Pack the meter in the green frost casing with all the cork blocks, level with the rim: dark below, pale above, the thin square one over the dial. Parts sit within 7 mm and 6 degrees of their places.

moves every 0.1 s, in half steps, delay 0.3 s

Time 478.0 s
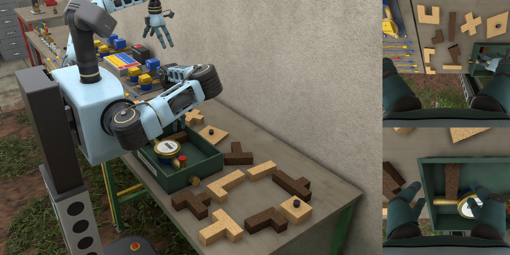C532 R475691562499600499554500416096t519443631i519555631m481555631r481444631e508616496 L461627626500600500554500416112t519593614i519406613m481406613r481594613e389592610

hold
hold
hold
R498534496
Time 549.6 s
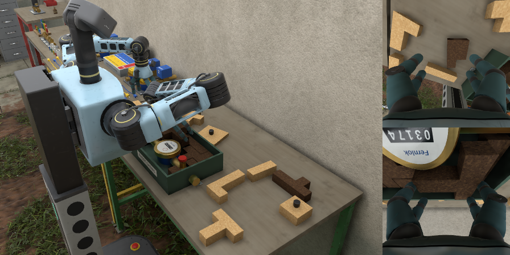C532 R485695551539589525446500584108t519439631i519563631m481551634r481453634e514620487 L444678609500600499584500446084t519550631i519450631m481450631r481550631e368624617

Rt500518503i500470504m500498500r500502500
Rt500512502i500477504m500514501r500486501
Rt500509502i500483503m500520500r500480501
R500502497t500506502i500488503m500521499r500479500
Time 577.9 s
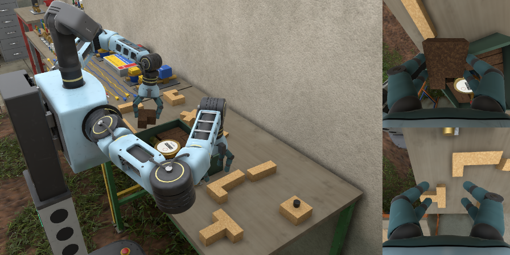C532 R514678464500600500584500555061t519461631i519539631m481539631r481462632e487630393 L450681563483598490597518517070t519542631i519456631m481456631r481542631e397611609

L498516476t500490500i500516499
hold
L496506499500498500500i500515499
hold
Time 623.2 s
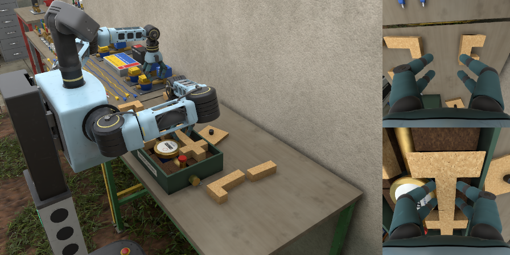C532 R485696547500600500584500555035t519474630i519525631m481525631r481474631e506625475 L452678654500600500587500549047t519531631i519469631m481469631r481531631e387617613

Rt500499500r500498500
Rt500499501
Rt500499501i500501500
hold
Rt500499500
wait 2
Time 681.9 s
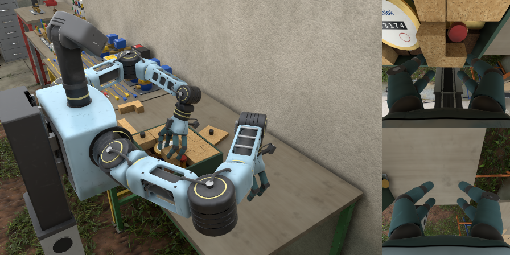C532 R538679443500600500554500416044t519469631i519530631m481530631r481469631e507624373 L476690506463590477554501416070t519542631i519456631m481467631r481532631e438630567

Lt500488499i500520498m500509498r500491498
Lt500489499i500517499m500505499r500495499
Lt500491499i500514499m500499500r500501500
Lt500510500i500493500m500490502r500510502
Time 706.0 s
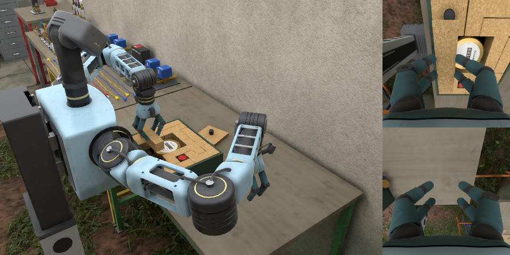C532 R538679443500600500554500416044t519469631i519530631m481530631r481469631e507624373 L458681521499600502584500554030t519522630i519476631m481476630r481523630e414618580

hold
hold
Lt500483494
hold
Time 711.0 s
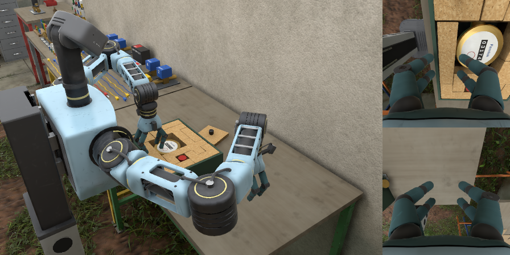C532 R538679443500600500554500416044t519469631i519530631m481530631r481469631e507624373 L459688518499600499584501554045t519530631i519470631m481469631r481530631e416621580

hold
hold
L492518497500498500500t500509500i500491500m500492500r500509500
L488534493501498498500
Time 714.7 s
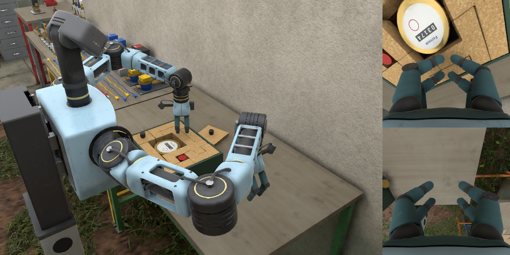C532 R538679443500600500554500416044t519469631i519530631m481530631r481469631e507624373 L490689546499600499490501600014t519517629i519487628m481487628r481514628e420622578

L578552572504422498500
L555546553504444498500
L531530532502466497500
L517518518502482497500
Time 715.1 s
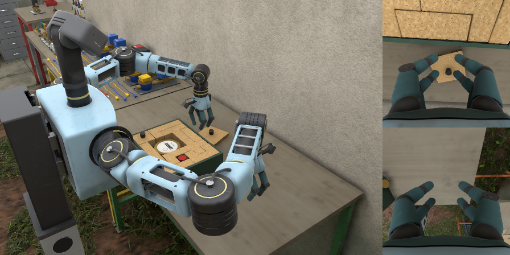C532 R538679443500600500554500416044t519469631i519530631m481530631r481469631e507624373 L508694563499600499436500577029t519523631i519478631m481478631r481522631e432626572

hold
L502504504501496498500
hold
hold
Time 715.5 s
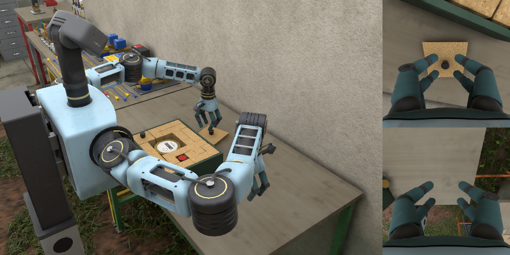C532 R538679443500600500554500416044t519469631i519530631m481530631r481469631e507624373 L514699568500600500422500563029t519523631i519478631m481478631r481523631e438630567

hold
hold
L497522498
L498544496500502500500
L498558496
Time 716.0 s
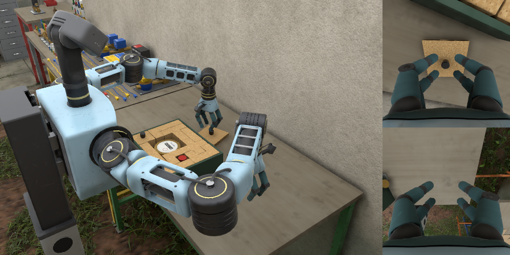C532 R538679443500600500554500416044t519469631i519530631m481530631r481469631e507624373 L515700569500600500421500562029t519523631i519478631m481478631r481523631e439631566

L497552498
L497536498
hold
hold
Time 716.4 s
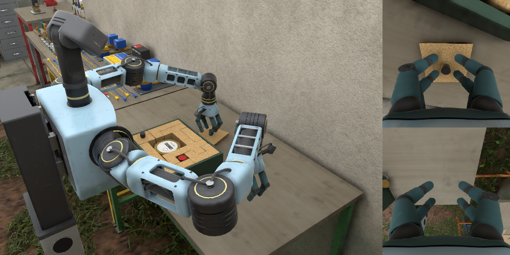C532 R538679443500600500554500416044t519469631i519530631m481530631r481469631e507624373 L515708568500600500422500562029t519523631i519478631m481478631r481523631e440635565

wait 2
Lm500511500r500490500
hold
Lm500510500r500489500
Lm500509499r500490499
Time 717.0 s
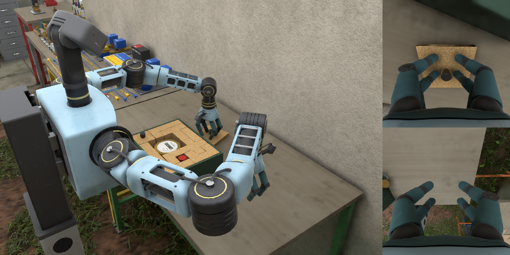C532 R538679443500600500554500416044t519469631i519530631m481530631r481469631e507624373 L515710568500600500422500562029t519523631i519478631m481478631r481523631e440636565

Lm500514497r500488499
Lr500487498
hold
hold
Lr500487496
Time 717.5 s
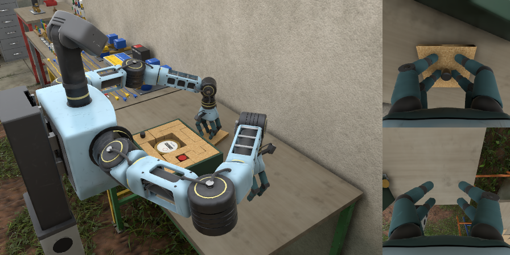C532 R538679443500600500554500416044t519469631i519530631m481530631r481469631e507624373 L515710568500600500422500562029t519523631i519478631m481484633r481517634e440636565

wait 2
L496464499
L491424498500506500500
L477382487500524500500
L456364472500548500500
L429384451500580500500
L406420435499606502500e426452547
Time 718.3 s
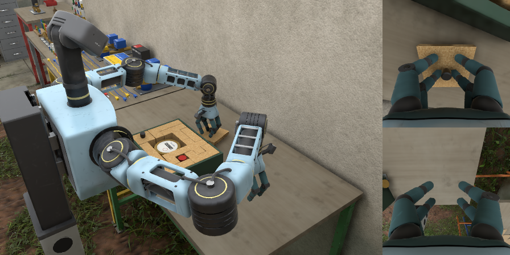C532 R538679443500600500554500416044t519469631i519530631m481530631r481469631e507624373 L515705568500600500422500563029t519523631i519478631m481484634r481517634e439634566

L392458424499624502500e423468544
L384480421499634502500
L382490420499636502500
L384492418500636503500
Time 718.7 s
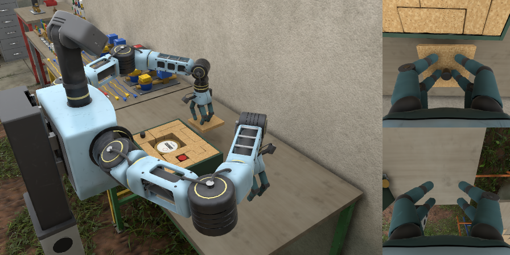C532 R538679443500600500554500416044t519469631i519530631m481530631r481469631e507624373 L503685560501600501459499591029t519523631i519478631m481484634r481517634e426622575

L385494420500636503500
L388498422500632503500
L408508437499608504500
L431516452498580503500e475504509
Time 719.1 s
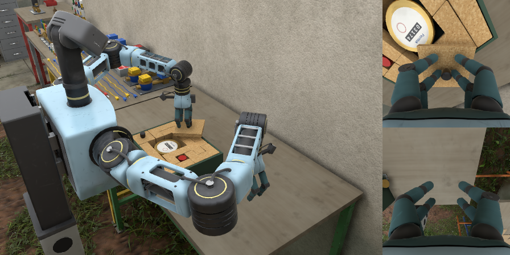C532 R538679443500600500554500416044t519469631i519530631m481530631r481469631e507624373 L485684546501600501534498594029t519523631i519478631m481484634r481517634e415621580

L459520474498546503500
L480518487
hold
hold
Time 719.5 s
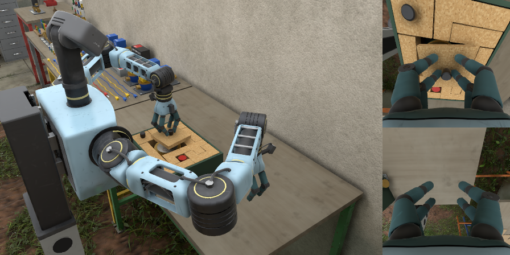C532 R538678443500600500554500416044t519469631i519530631m481530631r481469631e507624373 L471685536501600501580499559029t519523631i519478631m481484634r481517634e409621582

hold
hold
L497502500503500500500
L497508500504502501500
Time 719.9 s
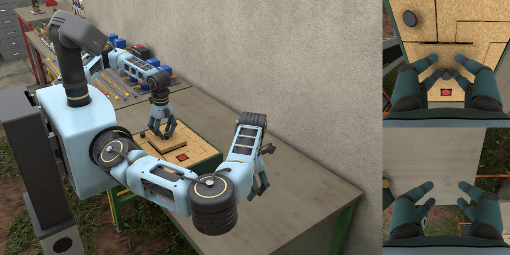C532 R538679443500600500554500416044t519469631i519530631m481530631r481469631e507624373 L469687535500600500584500555029t519523631i519478631m481484634r481517634e409622582

L496514499504502501500
L496520499
L497518500
L497514500
hold
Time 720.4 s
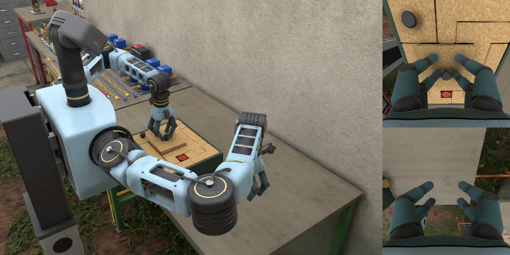C532 R538679443500600500554500416044t519469631i519530631m481530631r481469631e507624373 L469689535499600502584499554029t519523631i519478631m481484634r481517634e410622582

hold
hold
L498490499
L498480499
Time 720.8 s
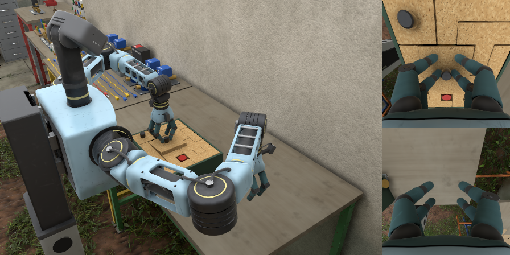C532 R538678443500600500554500416044t519469631i519530631m481530631r481469631e507624373 L469691536500600502584499554029t519523631i519478631m481484634r481517634e411623582

L498476499
L497480500
hold
hold
hold
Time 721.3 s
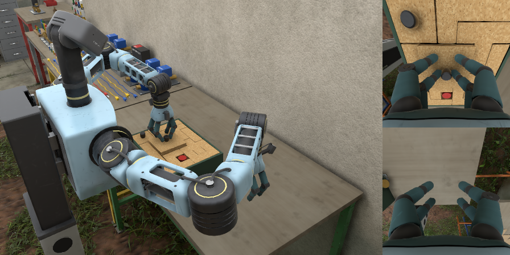C532 R538679443500600500554500416044t519469631i519530631m481530631r481469631e507624373 L469688535500600502584499554029t519523631i519478631m481484634r481517634e410622582

hold
L500502500502498501500
L500506500504496501500
L499512502
L497516500
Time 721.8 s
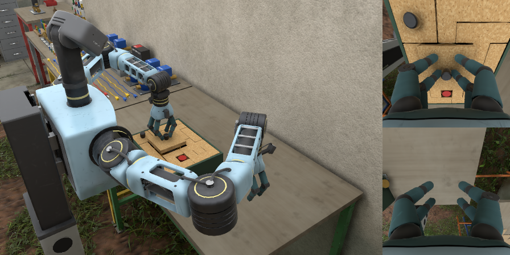C532 R538679443500600500554500416044t519469631i519530631m481530631r481469631e507624373 L469687536500600502584499554029t519523631i519478631m481484634r481517634e410622582

L497514500
L497512500
hold
hold
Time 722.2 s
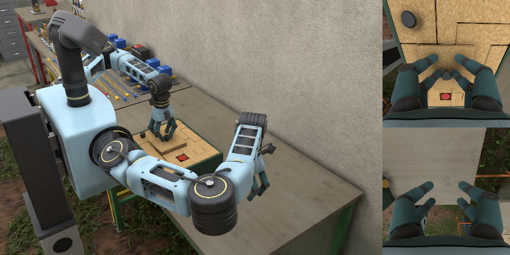C532 R538679443500600500554500416044t519469631i519530631m481530631r481469631e507624373 L469689536499600504583499555029t519523631i519478631m481484634r481517634e411622582

L498500499
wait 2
L498506499500502500500
L498514499
hold
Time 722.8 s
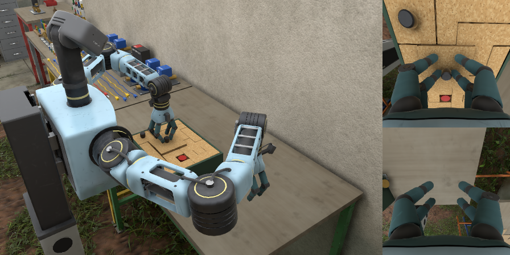C532 R538679443500600500554500416044t519469631i519530631m481530631r481469631e507624373 L469691536499600504583498555029t519523631i519478631m481484634r481517634e412623582

hold
hold
hold
Lm500492500r500505500
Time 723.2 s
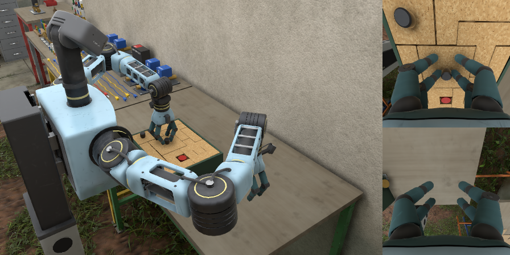C532 R538679443500600500554500416044t519469631i519530631m481530631r481469631e507624373 L469692536499600504584499555029t519523631i519478631m481484634r481517634e412624582

Lm500488500r500508500
Lr500510500
Lm500494499r500506499
L497500500m500501498r500500498
Lm500504498
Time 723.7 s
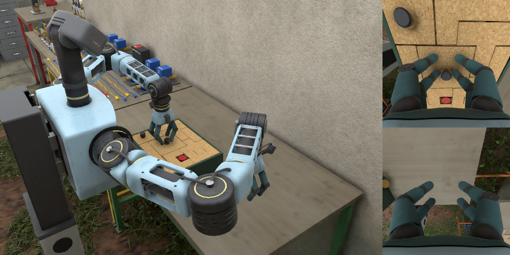C532 R538679443500600500554500416044t519469631i519530631m481530631r481469631e507624373 L469692536499600504584499555029t519523631i519478631m481477634r481521634e412624582

Lr500497498
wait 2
L498466499t500499500
L497438500
L497440500
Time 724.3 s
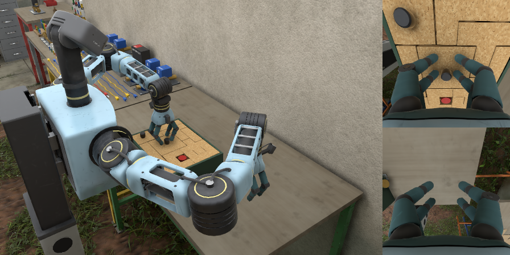C532 R538679443500600500554500416044t519469631i519530631m481530631r481469631e507624373 L469693536499600504584499555029t519523631i519478631m481477632r481522632e412624582

hold
L497488500
hold
hold
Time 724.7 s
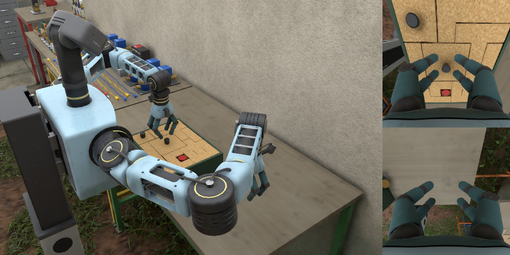C532 R538679443500600500554500416044t519469631i519530631m481530631r481469631e507624373 L469684535499600504584498555028t519522631i519478631m481477632r481522631e411621582

hold
L488470509498500499500t500512500i500489500m500489499r500512500
L475440523t500521500i500479500m500480499r500521500
L445422551497500498500
L419422576496500499500t500512500e375492515
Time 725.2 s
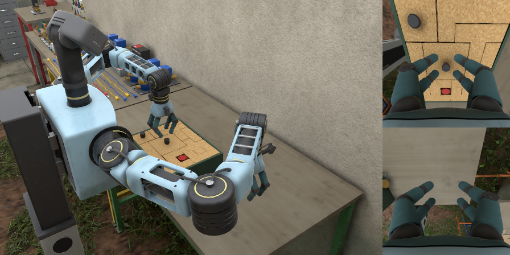C532 R538679443500600500554500416044t519469631i519530631m481530631r481469631e507624373 L469684536499600504584499555028t519522631i519477631m481477632r481522631e410621582

L401426593m500494500
L399432596494500501500
L413444580
L435460561
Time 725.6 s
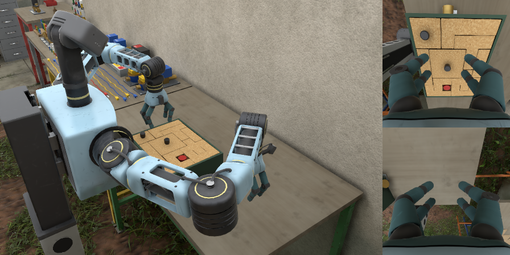C532 R538679443500600500554500416044t519469631i519530631m481530631r481469631e507624373 L463674542500600503584498555066t519542631i519459631m481460631r481541632e399619584

L459476537
L477486520
L488492509
hold
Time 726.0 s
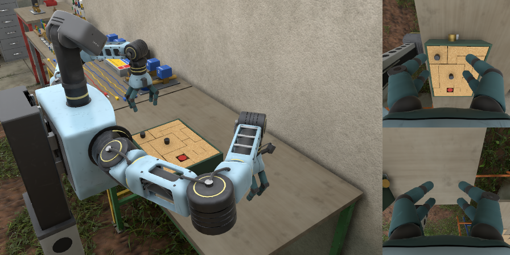C532 R538678443500600500554500416044t519469631i519530631m481530631r481469631e507624373 L448664556501600500584499555070t519543631i519457631m481457631r481543631e377622583

L496498502500500500500
hold
hold
L498500499
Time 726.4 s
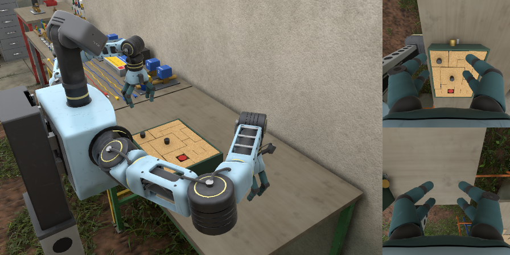C532 R538679443500600500554500416044t519469631i519530631m481530631r481469631e508624373 L445662559500600500584500555070t519543631i519457631m481457631r481543631e374623582

hold
hold
L500500497
hold
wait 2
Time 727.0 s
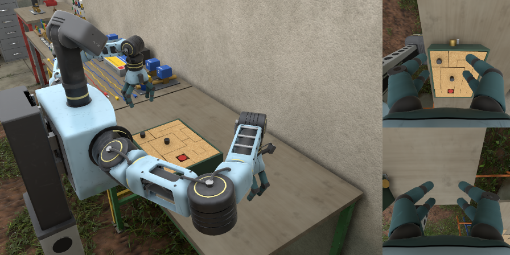C532 R538678443500600500554500416044t519469631i519530631m481530631r481469631e507624373 L445662559500600500584500555070t519543631i519457631m481457631r481543631e374623582

hold
hold
hold
hold
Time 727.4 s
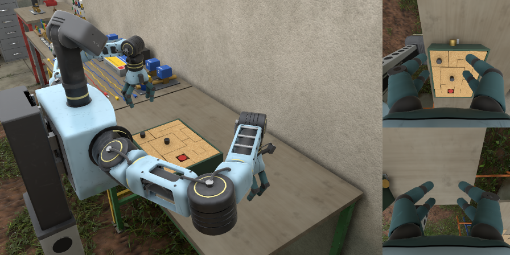C532 R538678443500600500554500416044t519469631i519530631m481530631r481469631e507624373 L445662559500600500584500555070t519543631i519457631m481457631r481543631e374623582

hold
hold
hold
hold
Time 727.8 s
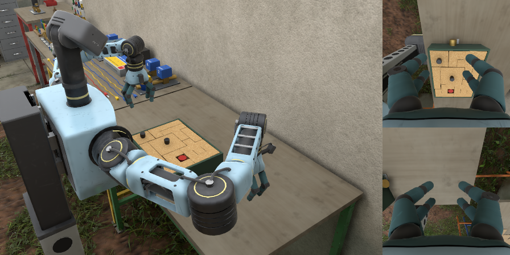C532 R538678443500600500554500416044t519469631i519530631m481530631r481469631e507624373 L445662559500600500584500555070t519543631i519457631m481457631r481543631e374623582

done
